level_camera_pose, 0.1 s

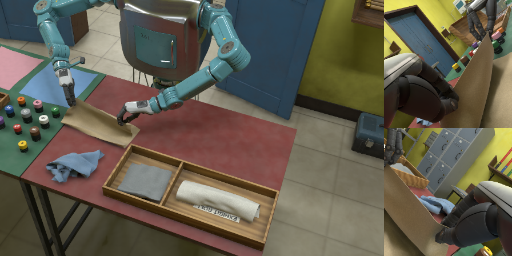R -408 1175 1298, 22 86 -45, 15 -49 -86, 0, tips 13 39 126, 19 49 125, 5 49 126. L -196 1186 1211, -50 86 -5, 83 50 24, 0, tips 14 -46 122, 20 -53 125, 4 -55 125. Base. Camera 2025, 4 70 71, 100 -6 0
R398794574522586455515451414000t500500500i500500500m500500500 L451797553450586495583550524000t500500500i500500500m500500500 B500500500

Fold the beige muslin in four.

R399797578521584451517447417000t503521492i500489496m500493497 L452799557447585492582553522000t502492497i499508497m500503499
